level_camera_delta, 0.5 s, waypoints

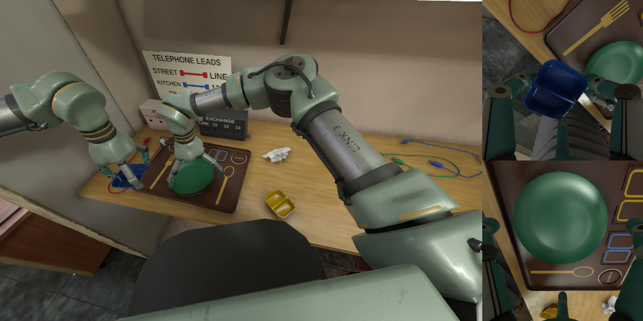R -163 464 364, 0 100 0, 69 -1 72, 142, tips 0 -100 135, 87 50 135, -87 50 135. L -315 390 284, 0 100 -1, 37 1 93, 81, tips 0 48 147, 43 -26 147, -40 -24 147. Base. Head -9 49. Camera 1326, 0 75 66, 100 0 0

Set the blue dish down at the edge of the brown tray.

R624456478500500500500t500500500i501500500m500500500 L572521574500453501485t500498500i498502500m501501500 B500500500 E499500
